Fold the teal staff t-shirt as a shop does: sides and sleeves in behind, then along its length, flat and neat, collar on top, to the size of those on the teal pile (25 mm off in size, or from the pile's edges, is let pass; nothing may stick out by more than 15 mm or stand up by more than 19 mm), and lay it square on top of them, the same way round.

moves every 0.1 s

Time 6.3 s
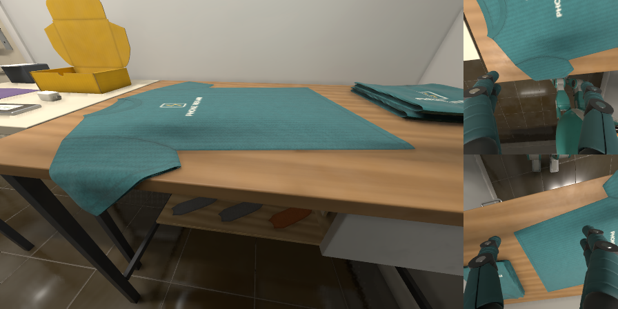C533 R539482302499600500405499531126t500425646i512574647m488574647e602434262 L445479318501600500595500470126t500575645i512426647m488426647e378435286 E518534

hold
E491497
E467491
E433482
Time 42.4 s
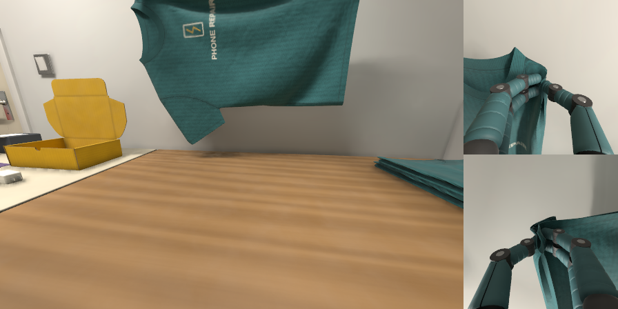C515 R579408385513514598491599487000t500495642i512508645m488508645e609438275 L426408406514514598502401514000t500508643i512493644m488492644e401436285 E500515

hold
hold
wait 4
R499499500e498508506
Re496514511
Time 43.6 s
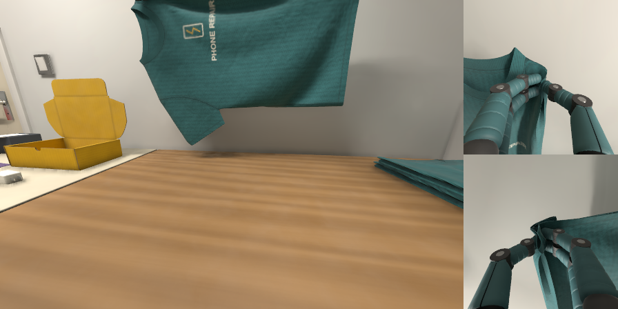C515 R579409385513514598491599487000t500495642i512508645m488508645e606447280 L426408406514514598502401514000t500508643i512493644m488492644e401436285 E500515

R500498500501501500500e493514510 Le500500500
Re492514510
R500501500 L500501501
R501505501 L500505502
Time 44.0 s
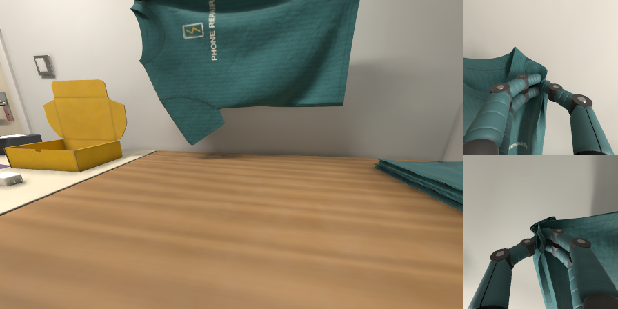C515 R579410385514514598491599487000t500495642i512508645m488508645e604452283 L426410406514514598502401514000t500508643i512493644m488492644e401436285 E500515

R502511503 L500512503
R502511504 L500512504
R501515504 L499516504
R501518503 L499518503
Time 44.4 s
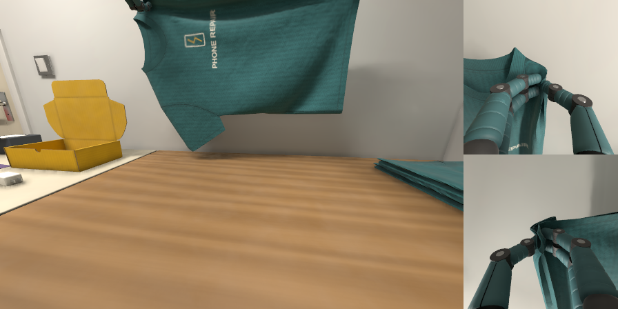C515 R580416386514514598491599487000t500495642i512508645m488508645e605455283 L426416408514514598502401514000t500508643i512493644m488492644e400439285 E500515

R501520499 L498520499
R500521494 L498520494
R499519486498500500500 L496519486498500500500
R499518480496500500500 L496518480496500500500
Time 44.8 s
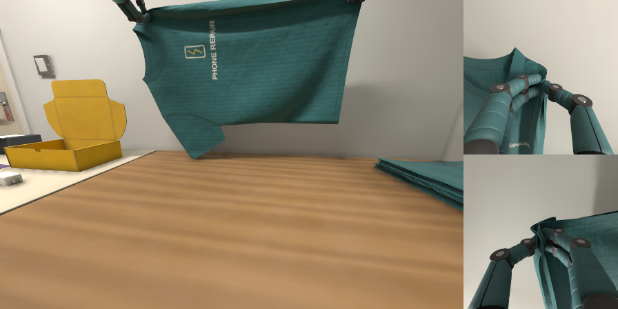C515 R579425382514516598491599486000t500495642i512508645m488508645e610460280 L425425404513516598502401516000t500508643i512493644m488492644e394443282 E500515

R497517475496500500500e513506489 L495517475496500500500
R497517474496500501500e513506488 L495517473496500501500e477501480
R497517474495500501500e513503487 L495518474495500501500
R498516475496500500500e512503487 L496515474496500500500
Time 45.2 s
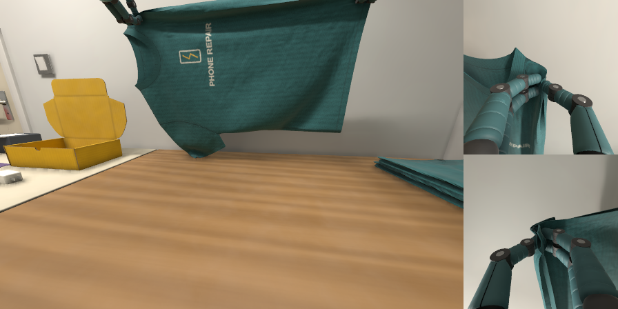C515 R578431371513522597490597480000t500495642i512508645m488508645e616461275 L424431393513522597503402521000t500508643i512493644m488492644e384443275 E500515

R497518476496500500500e511502487 L496517476496500500500
R497520478496500501500e511503487 L496519477495500501500
R498519479496500501500 L496518478496500501500
R498520479495500500500 L496520479496500501500i500517492
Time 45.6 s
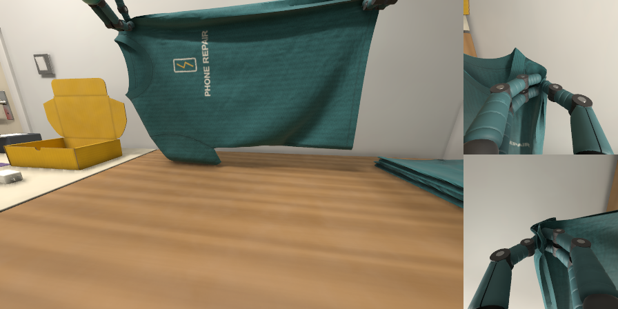C515 R577440362513527595490596474000t500495642i512508645m488508645e620462269 L422439383513527595504404527000t500508643i512493644m488492644e377444267 E500515

R498518479496500500500 L496518479496500500500
R497520480496500501500 L496519479495500500500
R497520480496501501500 L496519479496500501500
R498519479496501500500 L497519479496500501500
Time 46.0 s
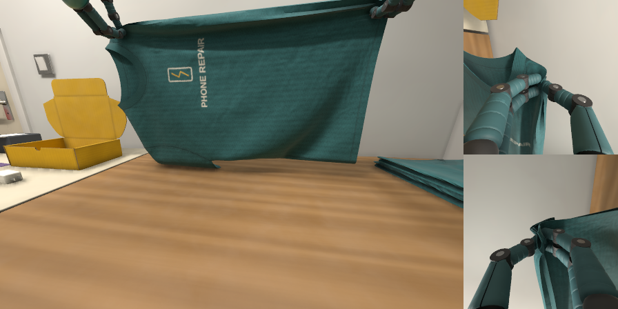C515 R575448352513533594489594469000t500495642i512508645m488508645e624463263 L421448374513533594505405532000t500508643i512493644m488492644e372445260 E500515

R497520479496500500500 L497520479496500500500
R498520479496500501500 L496519479496500500500
R498520479496500501500 L496520479496500501500
R497519479496500501500 L496519478496500501500
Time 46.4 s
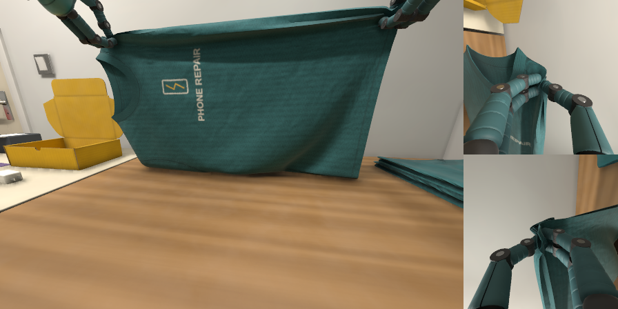C515 R574457343513538592488592464000t500495642i512508645m488508645e628462257 L420456365512538592505407537000t500508643i512493644m488492645e368446253 E500515

R497519479496500500500 L496519478496500500500
R497519479496500500500e506503488 L497519479496500500500
R498518480496500501500e504502490 L497519480496500501500
R498518482496500501500e504499489 L497516482496500501500
